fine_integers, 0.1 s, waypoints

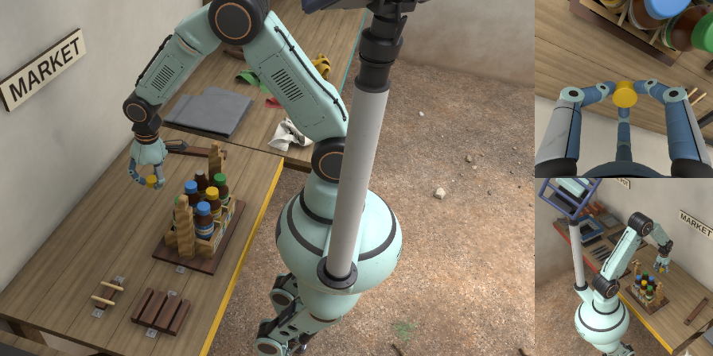R 467 37 171, 1 1 -100, 6 100 1, 29, tips 0 -21 146, 20 12 146, -20 11 146. Base. Camera -21 805 1041, 15 -71 -69, -96 -28 8
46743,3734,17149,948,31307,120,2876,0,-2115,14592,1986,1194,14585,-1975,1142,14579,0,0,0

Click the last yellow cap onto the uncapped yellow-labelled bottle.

44759,2784,18923,1497,31372,67,1458,0,-1114,14162,683,428,13954,-651,396,13947,21,-26,-1
